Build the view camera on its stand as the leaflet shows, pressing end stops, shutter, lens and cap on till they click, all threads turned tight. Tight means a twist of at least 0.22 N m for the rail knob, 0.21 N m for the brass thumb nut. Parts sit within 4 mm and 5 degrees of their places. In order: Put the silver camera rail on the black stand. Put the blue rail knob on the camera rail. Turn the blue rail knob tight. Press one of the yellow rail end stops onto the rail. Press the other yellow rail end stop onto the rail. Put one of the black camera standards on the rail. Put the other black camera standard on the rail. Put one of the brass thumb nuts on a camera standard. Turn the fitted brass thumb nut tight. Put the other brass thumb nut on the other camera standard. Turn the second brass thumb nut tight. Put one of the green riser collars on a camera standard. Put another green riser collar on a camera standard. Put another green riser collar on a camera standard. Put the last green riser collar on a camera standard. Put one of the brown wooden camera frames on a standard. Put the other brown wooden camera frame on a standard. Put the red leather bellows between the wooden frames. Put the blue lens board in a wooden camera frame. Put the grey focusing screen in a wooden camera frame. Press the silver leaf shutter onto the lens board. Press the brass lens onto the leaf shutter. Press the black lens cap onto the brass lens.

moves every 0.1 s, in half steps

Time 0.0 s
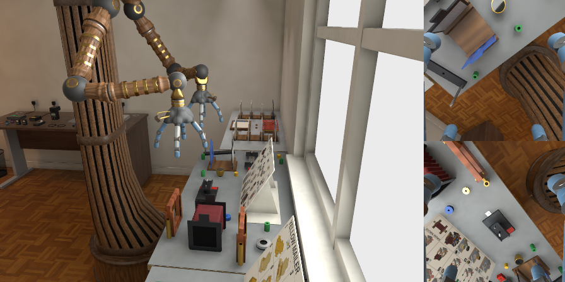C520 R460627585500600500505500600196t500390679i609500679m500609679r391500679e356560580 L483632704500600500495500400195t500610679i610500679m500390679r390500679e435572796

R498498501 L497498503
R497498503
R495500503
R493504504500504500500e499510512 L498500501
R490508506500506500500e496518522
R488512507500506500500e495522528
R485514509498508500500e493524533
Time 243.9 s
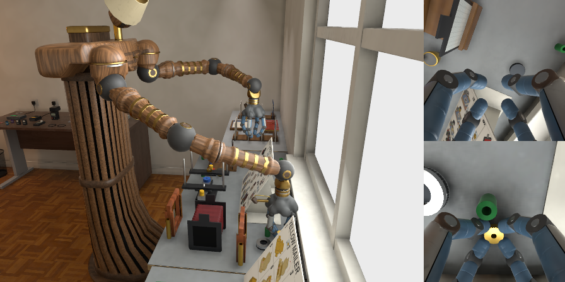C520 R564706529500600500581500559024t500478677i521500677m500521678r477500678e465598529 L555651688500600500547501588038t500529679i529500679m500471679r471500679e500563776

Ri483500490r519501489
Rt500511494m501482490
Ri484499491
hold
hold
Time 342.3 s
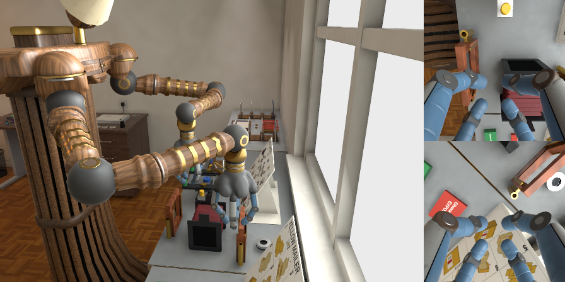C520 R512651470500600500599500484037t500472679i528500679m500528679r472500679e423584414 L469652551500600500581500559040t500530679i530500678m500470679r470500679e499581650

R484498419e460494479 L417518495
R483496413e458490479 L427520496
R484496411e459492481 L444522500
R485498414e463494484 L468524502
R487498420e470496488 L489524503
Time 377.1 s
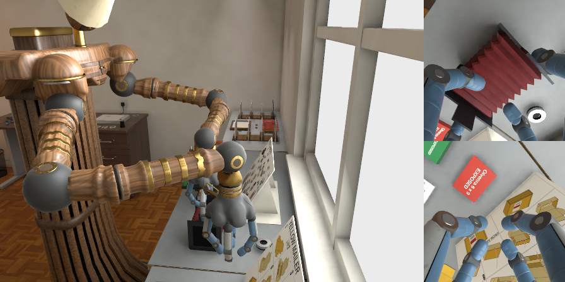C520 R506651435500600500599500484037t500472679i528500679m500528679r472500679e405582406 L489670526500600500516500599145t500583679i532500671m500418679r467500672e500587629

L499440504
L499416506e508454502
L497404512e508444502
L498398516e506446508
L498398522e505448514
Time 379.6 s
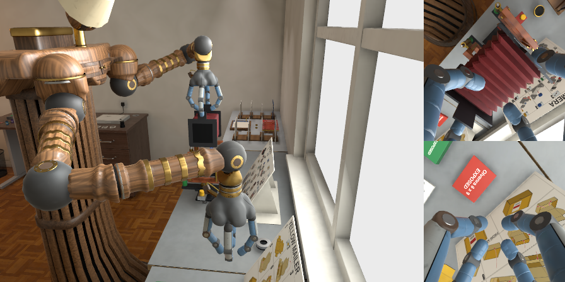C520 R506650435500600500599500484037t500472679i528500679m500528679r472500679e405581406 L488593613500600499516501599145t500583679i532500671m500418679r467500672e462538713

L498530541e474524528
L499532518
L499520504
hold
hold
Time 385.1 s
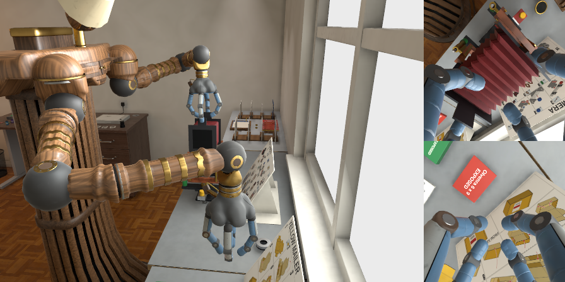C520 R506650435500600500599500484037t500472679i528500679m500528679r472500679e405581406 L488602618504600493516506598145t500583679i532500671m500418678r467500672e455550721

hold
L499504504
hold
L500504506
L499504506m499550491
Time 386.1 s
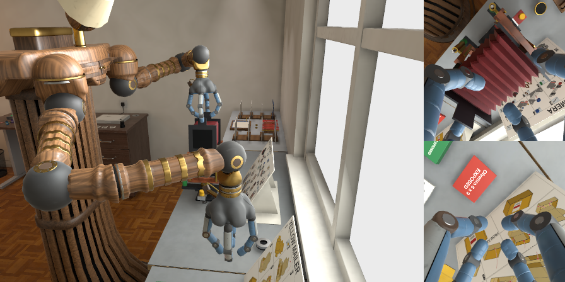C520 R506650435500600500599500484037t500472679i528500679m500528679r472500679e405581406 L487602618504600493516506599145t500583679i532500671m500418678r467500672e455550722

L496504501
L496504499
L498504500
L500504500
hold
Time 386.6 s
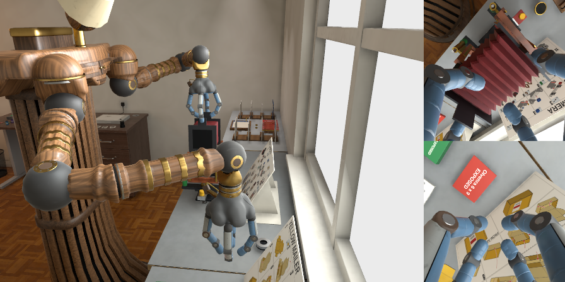C520 R506650435500600500599500484037t500472679i528500679m500528679r472500679e405581406 L487602618504600493516506599145t500583679i532500671m500418678r467500672e455550721

L501504502
L499504504
hold
L497504503
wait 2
L497506503
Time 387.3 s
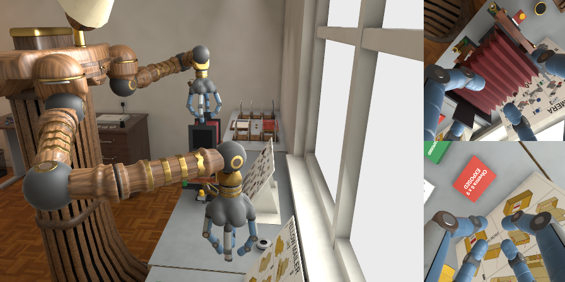C520 R506650435500600500599500484037t500472679i528500679m500528679r472500679e405581406 L488602618504600493516506599145t500583679i532500671m500418678r467500672e455550721

L497508503
L498512501
L498516501
L500518502
L498498501502500499500
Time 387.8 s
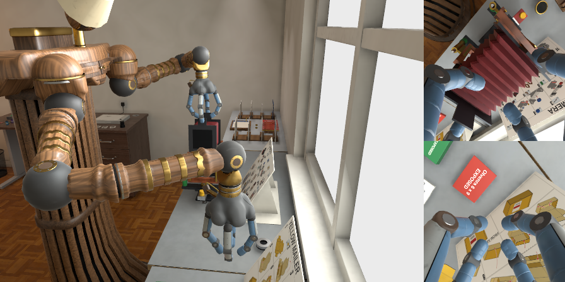C520 R506650435500600500599500484037t500472679i528500679m500528679r472500679e405581406 L487603618504600492516508598145t500583678i532500671m500419677r467500672e455552722

L498494500504500499500
hold
hold
L495500503
hold
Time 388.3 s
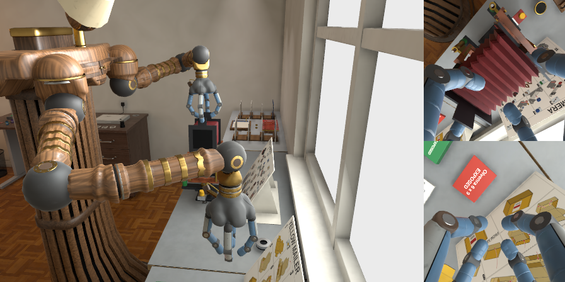C520 R506650435500600500599500484037t500472679i528500679m500528679r472500679e405581406 L487603618505600493516506599145t500583678i532500671m500418677r467500672e455551721

L497500503504500499500
L498496501
L498494501507500498500
L498496500509500498500
L498500500509500498500
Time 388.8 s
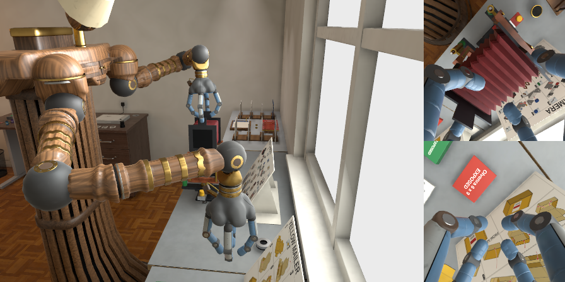C520 R506650435500600500599500484037t500472679i528500679m500528679r472500679e405581406 L487602618505600497516502599145t500583678i532500671m500418677r467500672e457548720

L498506501
L497512503
L499498504500500500500
L499496504504500499500
hold
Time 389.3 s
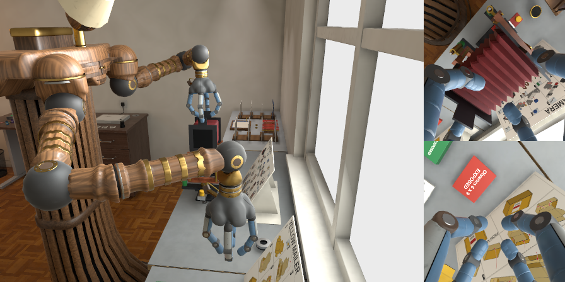C520 R506650435500600500599500484037t500472679i528500679m500528679r472500679e405581406 L488602618506600498516502599145t500583678i532500671m500418677r467500672e457548720

hold
L496500499
hold
hold
L496500499504500499500
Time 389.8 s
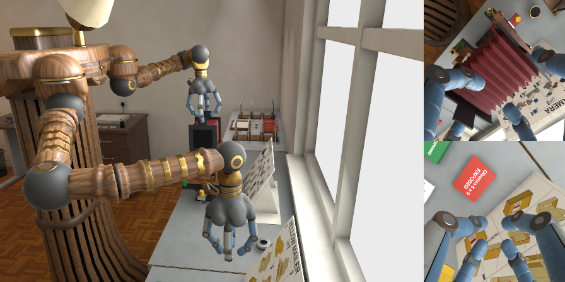C520 R506650435500600500599500484037t500472679i528500679m500528679r472500679e405581406 L488602618506600498515501599145t500583678i532500671m500418677r467500672e458547719

L497502497
L499502496504500499500
L500502500504500499500
L501502504
L500504506
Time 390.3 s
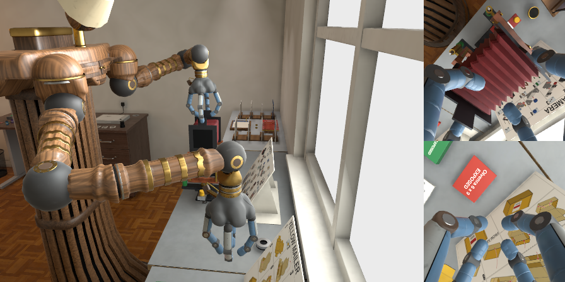C520 R506650435500600500599500484037t500472679i528500679m500528679r472500679e405581406 L488601617506600500515499599145t500583678i532500671m500418677r467500672e459546718

L500504506
L498502508
L496502507
L493502504
hold
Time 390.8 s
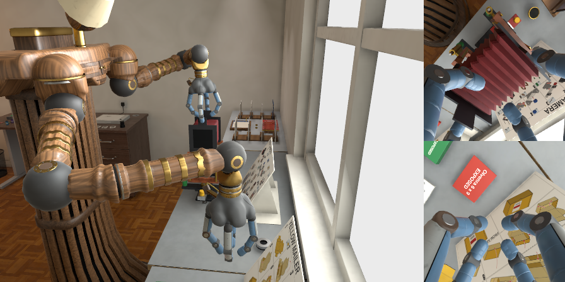C520 R506650435500600500599500484037t500472679i528500679m500528679r472500679e405581406 L487601618506600499515500599145t500583678i532500671m499418677r467500672e458547719

L493502502
L494502500
L495502497
L499502498
L500502498
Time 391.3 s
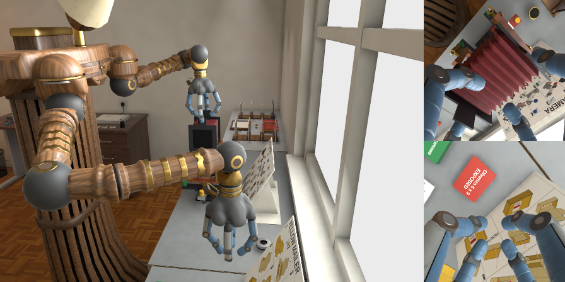C520 R506650435500600500599500484037t500472679i528500679m500528679r472500679e405581406 L487601617506600500515499599145t500583678i532500671m499418677r467500672e459546718

L502504500
L501504502
hold
L497504505
hold
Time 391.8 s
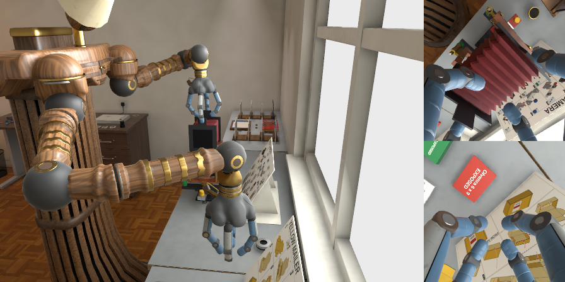C520 R506650435500600500599500484037t500472679i528500679m500528679r472500679e405581406 L487601618506600500515499599145t500583678i532500671m500418677r467500672e459546718

hold
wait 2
L497508503
L497512503
L497516503
L498520501
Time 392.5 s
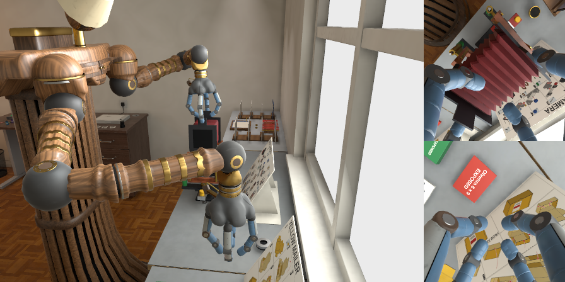C520 R506650435500600500599500484037t500472679i528500679m500528679r472500679e405581406 L487602618506600498515501599145t500584678i532500671m499419677r467500672e458547719

L498496501502500500500
L498494500504500499500
hold
hold
hold
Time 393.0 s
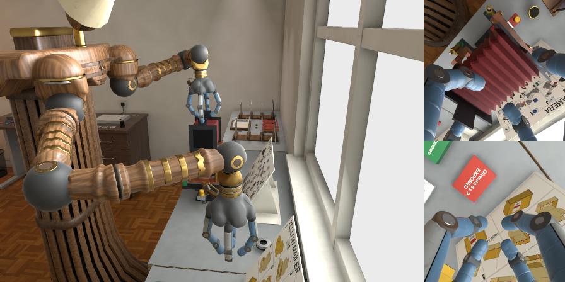C520 R506651435500600500599500484037t500472679i528500679m500528679r472500679e405581406 L488601617506600499515500599145t500584678i532500671m500419677r467500672e459547718

hold
L496500499504500499500
L497500497
L499500498
L502500500
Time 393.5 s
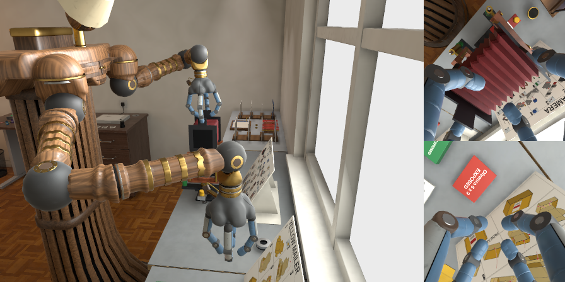C520 R506650435500600500599500484037t500472679i528500679m500528679r472500679e405581406 L487601617506600501515498599145t500584678i532500671m500419677r467500672e460546717

L503500505
L502502509
L498502510
L496500509m498549492
L494500507
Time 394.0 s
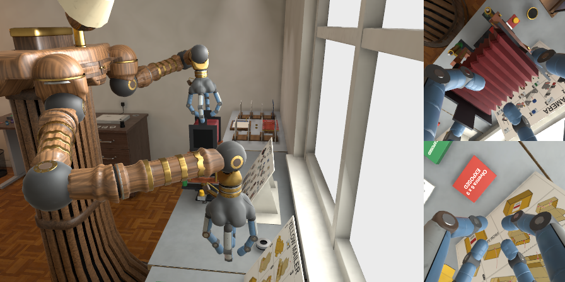C520 R506650435500600500599500484037t500472679i528500679m500528679r472500679e405581406 L488602618506600500515499599145t500583678i532500671m499419678r467500672e459547718

L491500504
L490498499
L492496498
L495498495
L498498493
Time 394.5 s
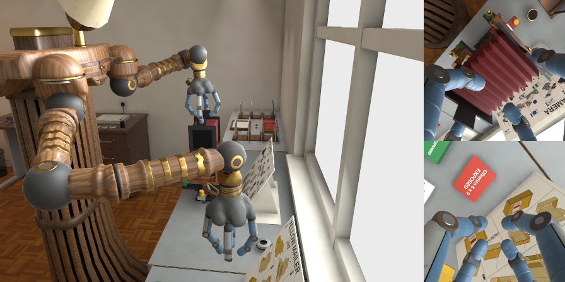C520 R506650435500600500599500484037t500472679i528500679m500528679r472500679e405581406 L486602617507600502515497599145t500583678i532500671m498418678r467500672e459546717

L501498496
L502498499
L504498499
L504498501
L499498506
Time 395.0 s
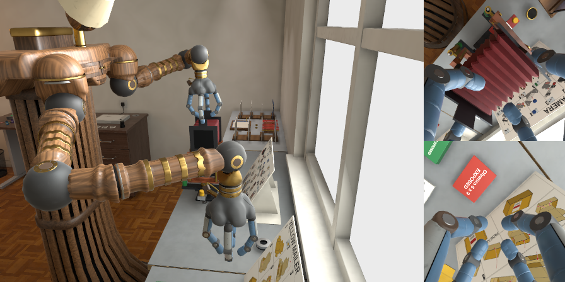C520 R506650435500600500599500484037t500472679i528500679m500528679r472500679e405581406 L488602617507600502515497599145t500583678i532500671m499418678r467500672e461546716

L494498507
hold
Lm501549492
L498498501
hold
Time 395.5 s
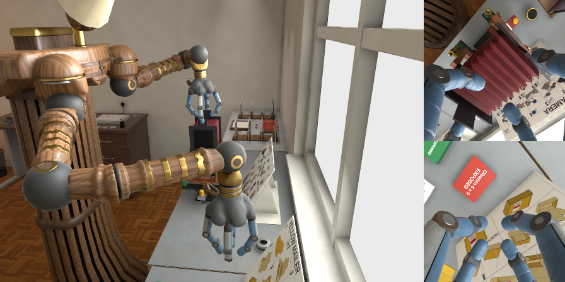C520 R506650435500600500599500484037t500472679i528500679m500528679r472500679e405581406 L487602618507600501515497599145t500583678i532500671m499418678r467500672e460546717

hold
L498502501
L498506501
L498508501
L498508501
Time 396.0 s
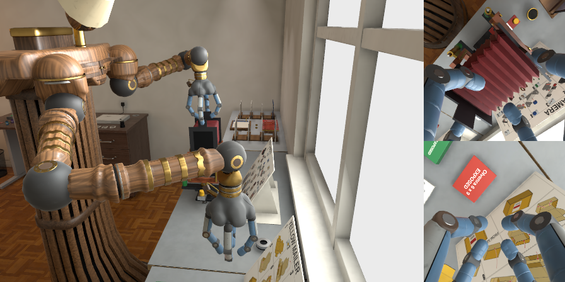C520 R506650435500600500599500484037t500472679i528500679m500528679r472500679e405581406 L487604617507600501515498599145t500583678i532500671m499418678r467500672e460547717

L497508503e500502502
L497508503
L498508501
L498508501
L498508501
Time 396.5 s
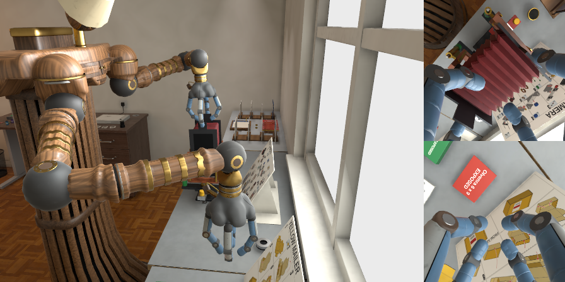C520 R506650435500600500599500484037t500472679i528500679m500528679r472500679e405581406 L487606618507600501515498599145t500583678i532500671m499418678r467500672e460548718

L498508501
L498508501
L498508501
L498508501
L496508501
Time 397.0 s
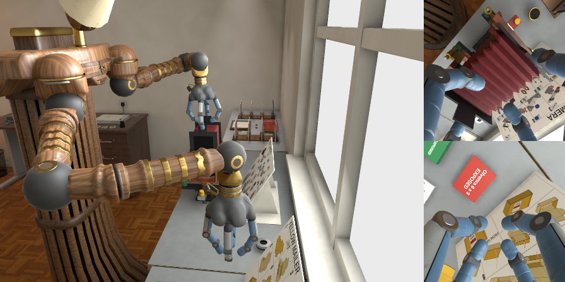C520 R506650435500600500599500484037t500472679i528500679m500528679r472500679e405581406 L487609618507600502515497599145t500583678i532500671m499418678r467500672e460550718

L496508501
L498508501
L498508501
L498508501
hold
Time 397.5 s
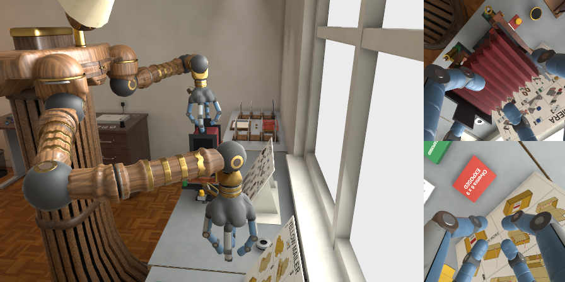C520 R506650435500600500599500484037t500472679i528500679m500528679r472500679e405581406 L487612618507600501515498599145t500583678i532500671m500418678r467500672e460552718

hold
hold
L498524501
L498554501e504532501
L499572504e501540504
